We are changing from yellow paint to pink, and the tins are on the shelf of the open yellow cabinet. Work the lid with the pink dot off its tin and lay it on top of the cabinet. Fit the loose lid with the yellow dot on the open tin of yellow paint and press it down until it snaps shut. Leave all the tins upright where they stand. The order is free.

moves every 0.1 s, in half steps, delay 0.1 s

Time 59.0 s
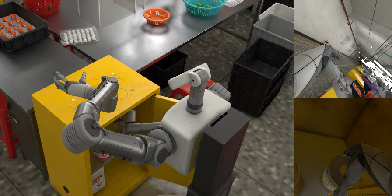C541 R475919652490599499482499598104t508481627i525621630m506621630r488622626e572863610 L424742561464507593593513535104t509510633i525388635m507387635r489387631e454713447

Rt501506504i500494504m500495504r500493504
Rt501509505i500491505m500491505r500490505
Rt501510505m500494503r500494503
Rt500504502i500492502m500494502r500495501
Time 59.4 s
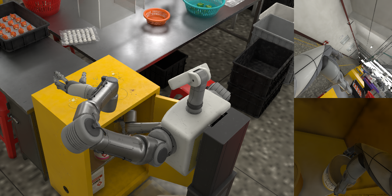C541 R475919652489599499482499598104t508487632i525614634m506614635r488614631e572863610 L424742561464507593593513535104t509510633i525388635m507387635r489387631e454713447

Rt498489495i500498501m501500500r500495500
Rt498491496i500498501m500499500
Rt498493496i500498501
Rt499498499
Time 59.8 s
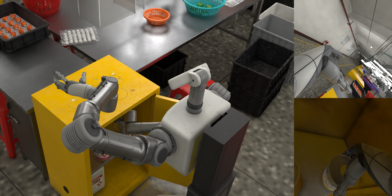C541 R475919652489599499482499598104t507479628i525612635m506612635r489609631e572863610 L424742561464507593593513535104t509510633i525388635m507387635r489387631e454713447

Rt499500500i499497501m500499500r500499500
Rt499501500i499497501r500498500
Rt499501500
R502496500t499501500
R502486500t499501500i500496501m500499501e500494510
R502476498t499501500
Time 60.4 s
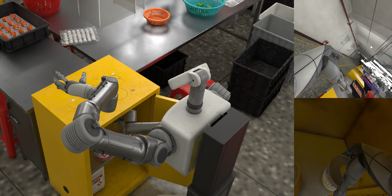C541 R475918652489599499482499598104t507479628i525611635m506611635r488608631e572863611 L424742561464507593593513535104t509510633i525388635m507387635r489387631e454713447

R502472498t499501500r500498501
R502476498t500506501i500494500m500494500
Rt500506501i500496500m500496499r500501500
Rt500505501i500499500m500497500
